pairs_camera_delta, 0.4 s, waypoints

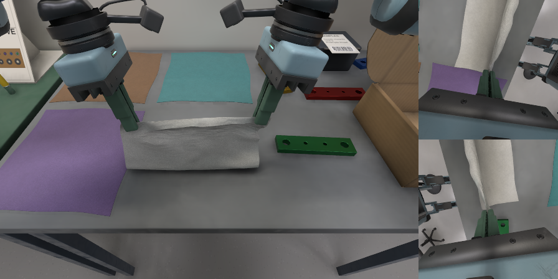R 87 -40 341, -18 75 64, -7 -66 75, 2. L -131 -30 339, 17 75 64, 6 64 -77, 3. Base. Head 0 50. Camera 346, 0 -64 -77

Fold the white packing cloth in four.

R: position x=-7 y=-7 z=+38 rotation rx=-7.0 ry=-0.3 rz=-2.7 grip=-2 | L: position x=-8 y=-2 z=+34 rotation rx=-7.4 ry=-2.6 rz=+0.4 grip=-3 | base forward=+0 left=+0 turn_left=+0.0
